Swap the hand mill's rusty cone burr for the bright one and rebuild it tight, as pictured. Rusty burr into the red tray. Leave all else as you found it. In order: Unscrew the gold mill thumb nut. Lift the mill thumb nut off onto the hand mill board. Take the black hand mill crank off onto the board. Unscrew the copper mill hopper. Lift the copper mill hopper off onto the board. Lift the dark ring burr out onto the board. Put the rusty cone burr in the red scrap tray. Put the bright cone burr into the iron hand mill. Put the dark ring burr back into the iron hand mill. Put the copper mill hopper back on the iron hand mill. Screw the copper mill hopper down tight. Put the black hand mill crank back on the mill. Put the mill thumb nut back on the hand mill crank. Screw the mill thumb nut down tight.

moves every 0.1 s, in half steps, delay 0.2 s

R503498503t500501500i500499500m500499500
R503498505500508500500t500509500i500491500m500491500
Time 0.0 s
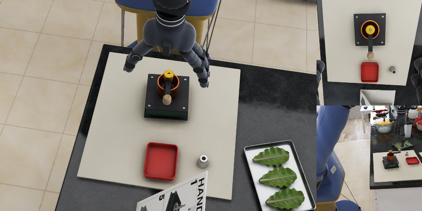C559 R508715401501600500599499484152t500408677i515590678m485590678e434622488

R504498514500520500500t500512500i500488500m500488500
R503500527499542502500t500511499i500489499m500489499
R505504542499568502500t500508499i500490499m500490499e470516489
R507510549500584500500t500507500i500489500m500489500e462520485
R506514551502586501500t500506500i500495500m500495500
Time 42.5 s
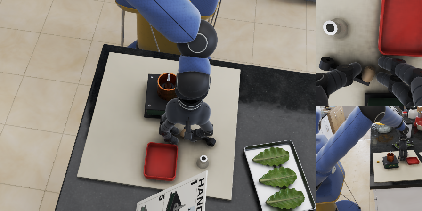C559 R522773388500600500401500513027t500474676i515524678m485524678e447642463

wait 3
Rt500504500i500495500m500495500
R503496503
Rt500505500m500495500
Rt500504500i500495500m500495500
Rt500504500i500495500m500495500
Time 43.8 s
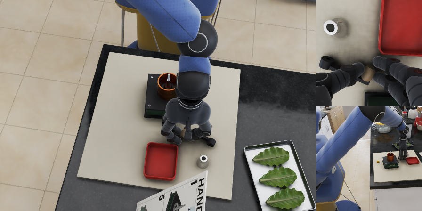C559 R522772388500600500401500513014t500480677i515515678m485518679e447642463

Ri500495500
Rt500505499i500498499m500496499
Rt500510496i500495497m500493497
Rt500514495i500493496m500489496
Rt500512495m500489496
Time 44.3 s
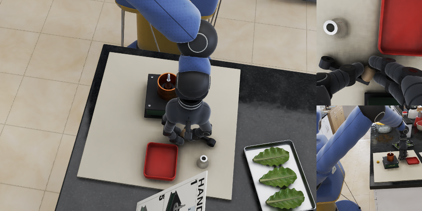C559 R522773388500600500401500513011t500479677i515508678m485518678e447642463

Rm500487496
Ri500498499
Rm500486495
Ri500499500
hold
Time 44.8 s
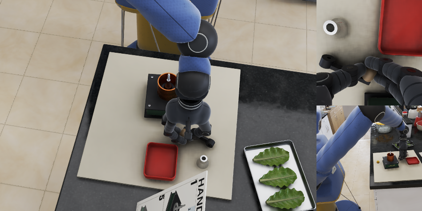C559 R522773388500600500401500513004t500484675i515502674m485519678e447642463

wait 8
R502472501
R502446501
R503428503
R503430503499504502500
R496448502499526502500
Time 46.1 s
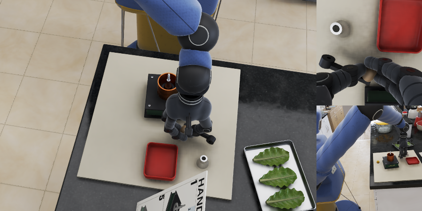C559 R522766388500600500401500513003t500484675i515501674m485519678e447640465

R489470504500552500500
R478486504500576500500
R471490506500594500500t500509497m500485495
R465494509500602500500e448528483
R457496510500602500500e445526486
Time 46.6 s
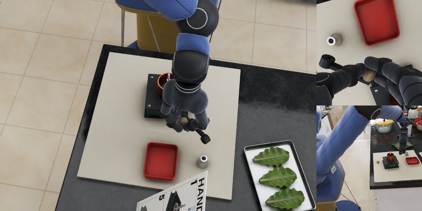C559 R518756389500600500415500553003t500484675i515501674m485519678e443638468

R453498512500602500500e442530487
R451500510499604502500e441532485
R451502510499604502500e442534487
R451504510500604500500e444534488
R454504510500602500500e446534492
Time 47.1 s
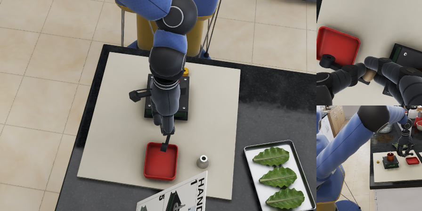C559 R506756391500600499494501600004t500483676i515501674m485518678e426645465

R454506510502602501500e448534492
R457506510502604501500e453534493
R460508510500602500500e456534493
R466506508499602502500t500510496i500499500m500484494e458534493
R472506507499602502500e465534491
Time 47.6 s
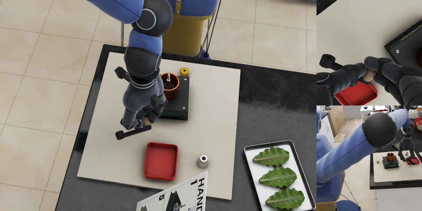C559 R493758393500600500578500563004t500483676i515501674m485518678e411653464

R479508506500602500500e472534489
R482510505500598500500e478528491
R488508505500584500500e495498503
R495508503500568500500e511468518
R500502503499540502500e515468516
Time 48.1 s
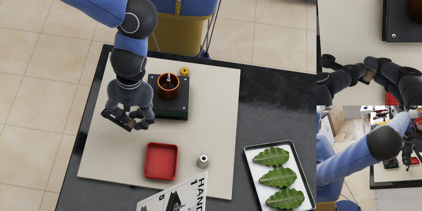C559 R486761394500600500597500477003t500483676i515500674m485518678e402661462

R500498503500514500500
R500498500500502500500
R500498500
R503498503500500500500
R502498501508500491500e492502503
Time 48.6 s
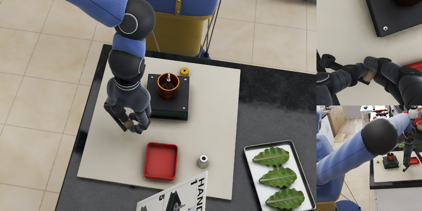C559 R485762394500600500589500454003t500483676i515500674m485518678e403655465

R500500500516500482500e483504507
R497500497521500476500
R497502497522500474500e465536491
R497504497521500473500
R498502499520500475500
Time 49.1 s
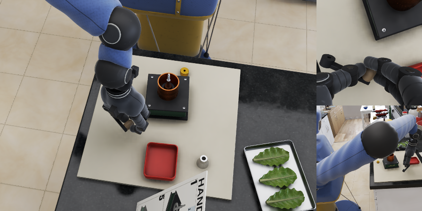C559 R485762394513599511589494454003t500483676i515500674m485518678e400657466

R498502499521500476500
R500504497521500476500
R500506497522500474500
R497504497522500474500
R497504497521500476500
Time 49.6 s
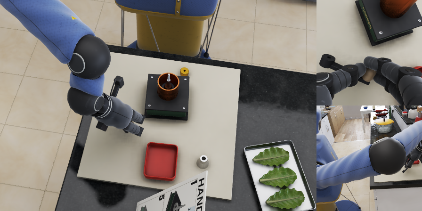C559 R484764393534589529586483452003t500483676i515500674m485518678e392668463

R498504499520502475500
R498506499520502475500
R498506499521500476500
R501506498522500474500
R501506498522500474500
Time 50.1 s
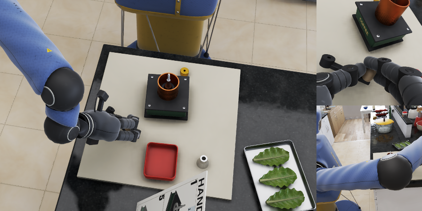C559 R483765393553572545581474447003t500483676i515500674m485518678e387681459

R497508500521500476500
R500506500521500476500
R500508500521500476500
R500508500521500476500
R500504500515500483500
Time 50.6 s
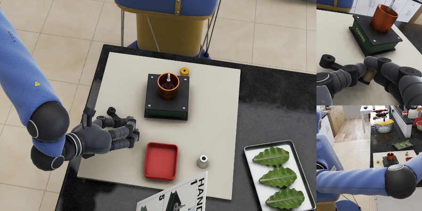C559 R483767392566549557574467442003t500483676i515500674m485518678e386692454

hold
hold
hold
hold
hold
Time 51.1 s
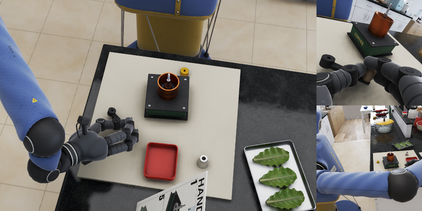C559 R482767392570538560571465439003t500483676i515500674m485518678e386698451

R504498501
R504500501
R503504503
R503504503
R503504503
R503504503
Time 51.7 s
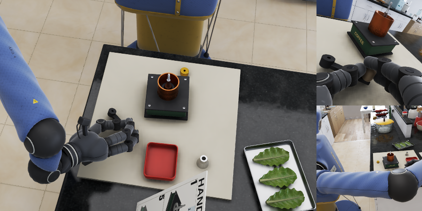C559 R483768392570538560571466439003t500483676i515500674m485518678e387699451

R503504503
R503502503t500509497m500483493
R503502503
R503502503
hold
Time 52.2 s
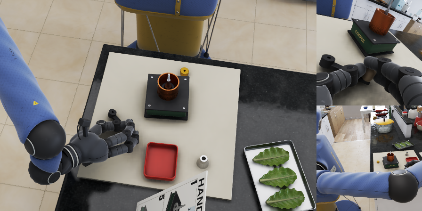C559 R483770392570538560571466439003t500483676i515500674m485518678e386700451

R503496503
hold
hold
R503498503
hold
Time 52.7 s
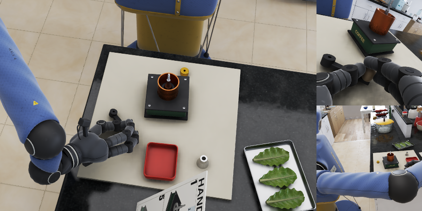C559 R483770392570538560571465439004t500482677i515500674m485517678e386700451

hold
Rt500505498m500492497
Rt500500499m500499500
Rt500498500i500502500m500501500
Rt500498500i500503500m500503500
Rt500497500i500505500m500504500
Rt500492500i500514502m500508500
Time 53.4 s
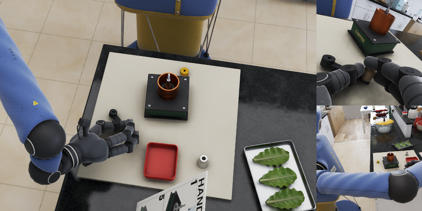C559 R483770392570538560571466439007t500480677i515500674m485519678e386700451

Rt500490500i500522503m500509500
Rt500494500i500520503m500505500
Ri500514502
hold
Ri500503501
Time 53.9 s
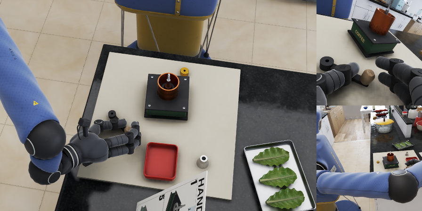C559 R483770392570538560571466439031t500471677i515522677m485528678e386700451

R503496503
hold
R503496503
R497488497
R488478489
R480470483
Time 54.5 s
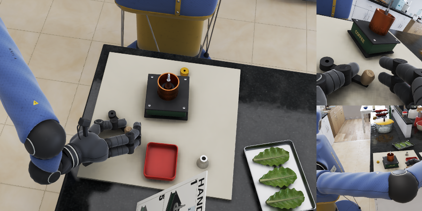C559 R483770392570538560571466439033t500471677i515527678m485528678e386700451

R478468483
R484472488495500506500
R497478497485500517500
R508480507480500523500
R511480509478500526500
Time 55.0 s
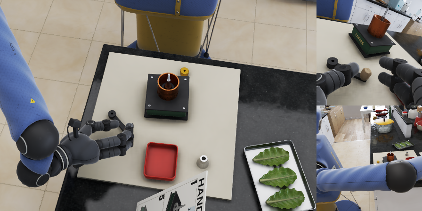C559 R478763388570539560572466439033t500471677i515527678m485528678e391690452

R509480508476500527500
R509482508476500527500
R511482509478500528500
R511482509478500528500
R512480508476500527500
